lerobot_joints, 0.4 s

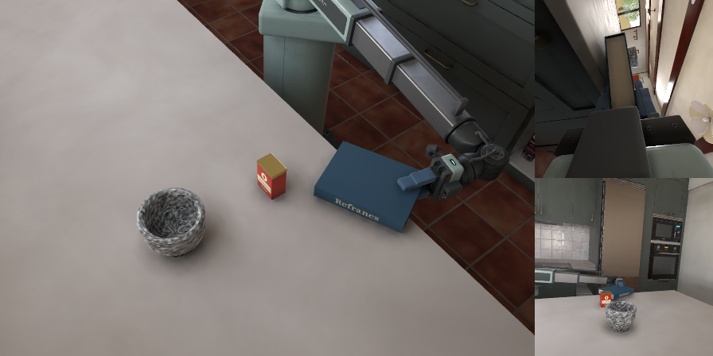R joints -36 86 162 206 -88 -95 4, 863 318 30, 50 -86 -2, 0 -3 100, 39. Camera 1509 128 837, -61 -10 -78, -17 99 1
{"j1.pos": -35.7, "j2.pos": 86.4, "j3.pos": 162.2, "j4.pos": 206.4, "j5.pos": -88.3, "j6.pos": -95.5, "j7.pos": 4.3, "grip.pos": 41}

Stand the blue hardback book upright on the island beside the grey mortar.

{"j1.pos": -33.9, "j2.pos": 89.1, "j3.pos": 163.9, "j4.pos": 207.5, "j5.pos": -90.2, "j6.pos": -93.8, "j7.pos": 0.6, "grip.pos": 0}
